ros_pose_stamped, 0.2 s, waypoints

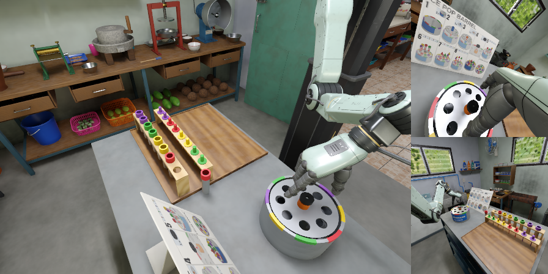R 453 425 186, 0 0 -100, 93 -38 0, 76, tips 20 -10 148, 21 118 151, 8 52 96, -13 49 80. Camera 840 594 648, -32 -69 -65, -90 43 0
pose: {position: {x: 0.4533, y: 0.4247, z: 0.1856}, orientation: {x: 0.830, y: 0.558, z: 0.000, w: 0.001}}
gripper: {position: 0.0760}
thumb: {thumb_x: 0.0197, thumb_y: -0.0097, thumb_z: 0.1485}
index: {index_x: 0.0211, index_y: 0.1184, index_z: 0.1506}
middle: {middle_x: 0.0075, middle_y: 0.0522, middle_z: 0.0964}
ring: {ring_x: -0.0133, ring_y: 0.0487, ring_z: 0.0797}

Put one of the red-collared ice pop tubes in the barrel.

pose: {position: {x: 0.4545, y: 0.4229, z: 0.1855}, orientation: {x: 0.830, y: 0.558, z: 0.000, w: 0.001}}
gripper: {position: 0.0765}
thumb: {thumb_x: 0.0195, thumb_y: -0.0071, thumb_z: 0.1486}
index: {index_x: 0.0199, index_y: 0.1195, index_z: 0.1500}
middle: {middle_x: 0.0075, middle_y: 0.0526, middle_z: 0.0897}
ring: {ring_x: -0.0133, ring_y: 0.0487, ring_z: 0.0798}
